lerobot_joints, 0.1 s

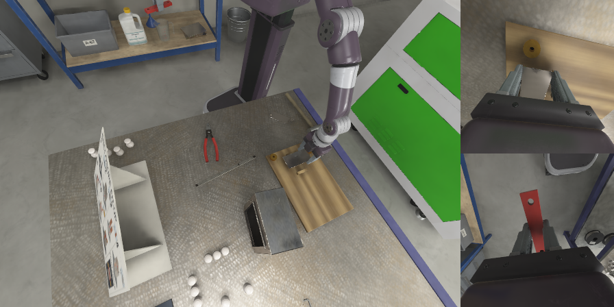R joints 20 27 40 106 -1 7 -24, 340 -289 219, -1 0 -100, -9 100 0, 25. L joints 73 89 15 39 0 36 -86, 201 662 44, 0 0 -100, 22 97 0, 58. Torso joints 812. Base. Camera 734 713 755, -33 -30 -89, -79 60 9
{"right_j1.pos": 19.9, "right_j2.pos": 27.2, "right_j3.pos": 39.9, "right_j4.pos": 106.2, "right_j5.pos": -0.8, "right_j6.pos": 6.9, "right_j7.pos": -24.1, "right_grip.pos": 27, "left_j1.pos": 73.4, "left_j2.pos": 89.0, "left_j3.pos": 15.3, "left_j4.pos": 39.3, "left_j5.pos": -0.2, "left_j6.pos": 36.4, "left_j7.pos": -86.2, "left_grip.pos": 62, "t1.pos": 812.5, "forward.pos": 0.0, "left.pos": 0.0, "turn_left.pos": 0.0}

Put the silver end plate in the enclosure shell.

{"right_j1.pos": 20.0, "right_j2.pos": 27.2, "right_j3.pos": 39.9, "right_j4.pos": 106.2, "right_j5.pos": -0.7, "right_j6.pos": 7.0, "right_j7.pos": -24.2, "right_grip.pos": 1, "left_j1.pos": 71.1, "left_j2.pos": 78.0, "left_j3.pos": 21.5, "left_j4.pos": 48.9, "left_j5.pos": -0.5, "left_j6.pos": 32.2, "left_j7.pos": -86.1, "left_grip.pos": 51, "t1.pos": 812.6, "forward.pos": 0.0, "left.pos": 0.0, "turn_left.pos": 0.0}
